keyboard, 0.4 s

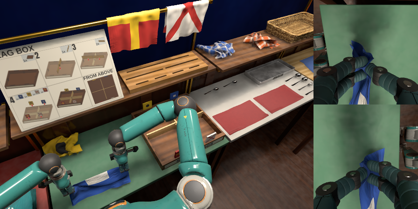R -150 906 464, -1 100 0, 42 0 -91, 0, tips 0 -5 145, 12 9 146, -12 8 146. L -376 907 359, 0 100 2, -43 -2 90, 0, tips 0 7 144, 12 -5 145, -12 -5 145. Base. Camera 1795, 1 71 70, 100 -2 0

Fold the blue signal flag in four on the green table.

R> d4 r43 s7 L> d4 r42 s6
